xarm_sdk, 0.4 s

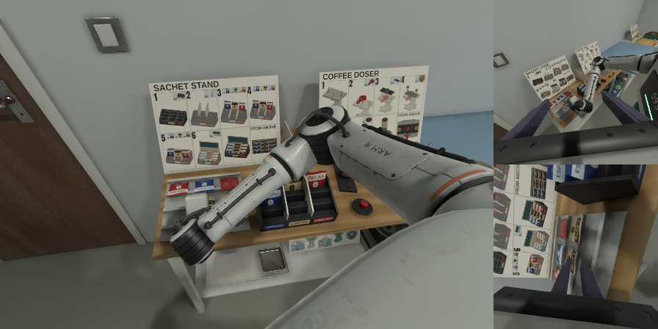R 518 -143 33, 68 -30 -67, -61 27 -74, 22. L 333 83 462, 34 -78 -53, -90 -44 7, 128. Base. Camera 139 -44 570, 60 -39 -70, -54 -84 0
right.set_servo_cartesian([518.1, -142.9, 33.2, -132.1, -0.1, -113.9])
right.set_gripper_position(148)
left.set_servo_cartesian([332.7, 82.6, 462.4, 172.8, -57.5, -58.1])
left.set_gripper_position(850)
base.move(0.0, 0.0, 0.0)

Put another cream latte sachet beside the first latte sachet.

right.set_servo_cartesian([533.9, -150.0, 41.4, -132.2, -0.1, -113.9])
left.set_servo_cartesian([332.6, 82.5, 462.5, 172.8, -57.5, -58.1])
